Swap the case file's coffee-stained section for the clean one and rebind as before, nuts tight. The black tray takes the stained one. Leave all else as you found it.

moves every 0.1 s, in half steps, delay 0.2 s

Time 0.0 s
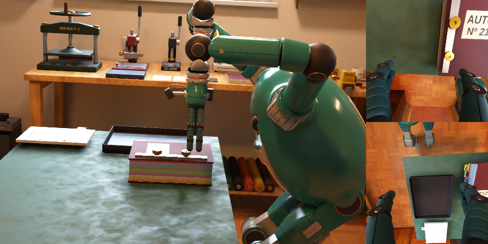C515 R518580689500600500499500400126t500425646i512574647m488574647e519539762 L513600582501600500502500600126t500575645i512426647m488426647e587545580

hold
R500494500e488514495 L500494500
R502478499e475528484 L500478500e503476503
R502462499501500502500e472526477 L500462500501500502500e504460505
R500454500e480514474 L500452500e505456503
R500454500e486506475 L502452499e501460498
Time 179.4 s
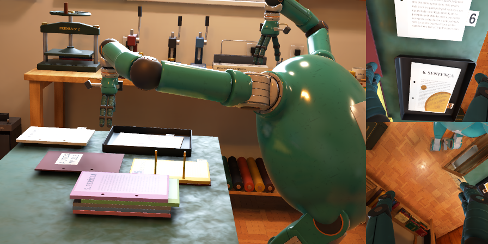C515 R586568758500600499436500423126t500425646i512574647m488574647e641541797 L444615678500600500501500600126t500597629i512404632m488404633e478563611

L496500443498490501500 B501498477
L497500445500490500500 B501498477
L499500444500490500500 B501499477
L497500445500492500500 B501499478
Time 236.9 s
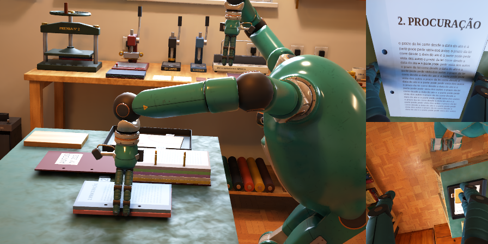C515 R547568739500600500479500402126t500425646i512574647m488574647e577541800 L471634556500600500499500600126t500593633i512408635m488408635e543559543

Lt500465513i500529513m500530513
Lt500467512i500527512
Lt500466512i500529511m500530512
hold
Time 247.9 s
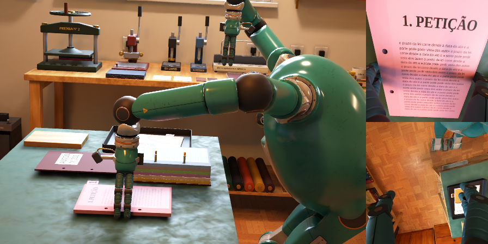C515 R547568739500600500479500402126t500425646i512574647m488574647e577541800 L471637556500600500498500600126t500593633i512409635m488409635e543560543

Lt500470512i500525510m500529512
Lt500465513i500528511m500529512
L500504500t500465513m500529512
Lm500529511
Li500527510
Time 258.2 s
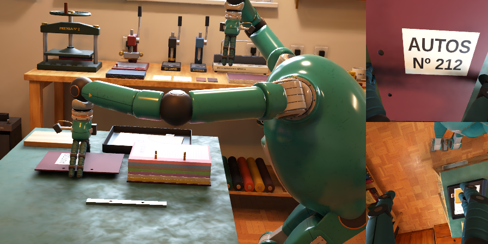C515 R547568739500600500479500402126t500425646i512574647m488574647e577541800 L432638620500600500500500600126t500602626i512399630m488398629e500581589

Lt500496504i500505503m500505503
Lt500495505i500506504m500506504
L500502500i500506504m500505503
Lt500495505i500499500m500505503
Lt500497502i500501501m500501500
Lt500493504i500506503m500503502
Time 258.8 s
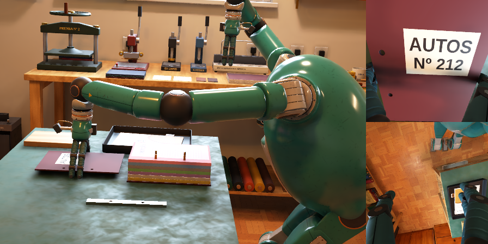C515 R547568739500600500479500402126t500425646i512574647m488574647e577541800 L432638620500600500500500600126t500598630i512404632m488403632e500581589

Lt500489507i500511507m500506505
Lt500488507i500510506m500507505
Li500510506m500509506
Lt500489507
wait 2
L500502500
L500500500
L500492500
L500482500
L500472500
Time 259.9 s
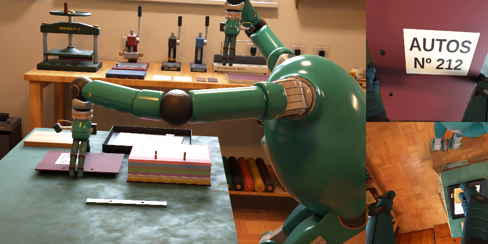C515 R547568739500600500479500402126t500425646i512574647m488574647e577541800 L432638620500600500500500600126t500595631i512406633m488405633e500581589

L502464499
L502454499
L504444501
L513432501
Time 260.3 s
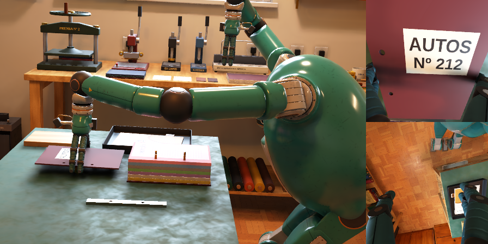C515 R547568739500600500479500402126t500425646i512574647m488574647e577541800 L432633620500600500500500600126t500595632i512406633m488405634e500579588

L522426498e509460481
L538424495
L557430494
L575444493t500490506i500510506
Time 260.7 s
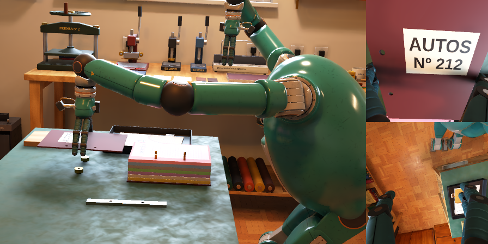C515 R547568739500600500479500402126t500425646i512574647m488574647e577541800 L435619620500600500500500600126t500595632i512406633m488405634e501572586

L587462492
L595478491
L600490492499502498500
L602498492
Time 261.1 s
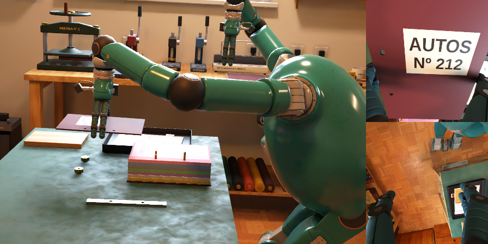C515 R547568739500600500479500402126t500425646i512574647m488574647e577541800 L449607618499600500500500600126t500595631i512406633m488405634e507568574

L602502492e554482441
L604502491
L604502491
L598506493502502499500
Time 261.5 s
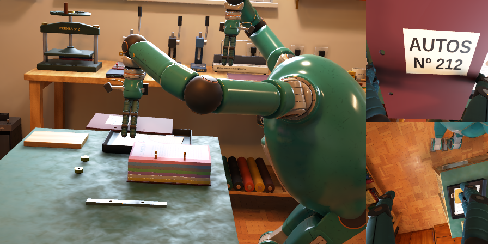C515 R547568739500600500479500402126t500425646i512574647m488574647e577541800 L471605617499600500501500600126t500595631i512406634m488405634e517565561

L588512494
L565528496
L539540497
L516536499
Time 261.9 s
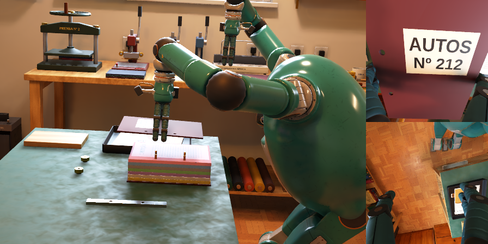C515 R547568739500600500479500402126t500425646i512574647m488574647e577541800 L492606615498600500501500600126t500595631i512406634m488405634e530560551

L506526500499500498500
Lt500491506
L500504500
hold
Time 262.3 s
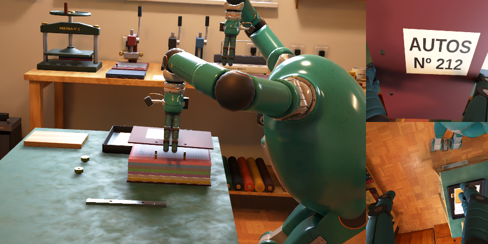C515 R547568739500600500479500402126t500425646i512574647m488574647e577541800 L497614614499600500501500600126t500595631i512406634m488405634e533560549

hold
hold
L498508501
L498516499501500498500
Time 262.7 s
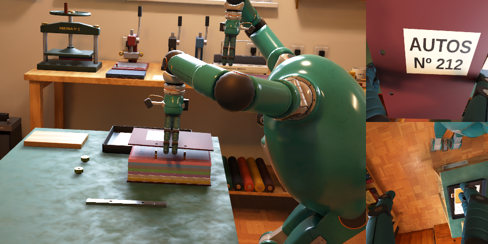C515 R547568739500600500479500402126t500425646i512574647m488574647e577541800 L497614614500600500501500600126t500596631i512406634m488405634e533560549

L499520498
L500518500
L500512500
hold
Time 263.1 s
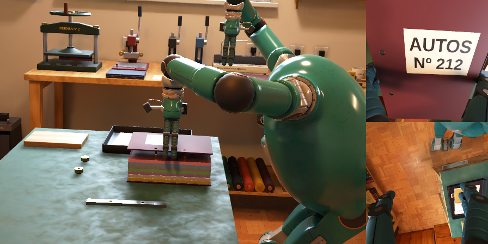C515 R547568739500600500479500402126t500425646i512574647m488574647e577541800 L497618614501600501501499600126t500596631i512406634m488405634e533561548

hold
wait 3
L502502499t500491506i500510507m500507504
L502506499
L500508500
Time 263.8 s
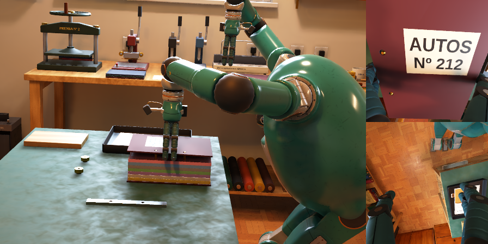C515 R547568739500600500479500402126t500425646i512574647m488574647e577541800 L497619614501600501501499600126t500596631i512406634m488406634e533562548

L500510500
L500512500
L500512500
L500512500
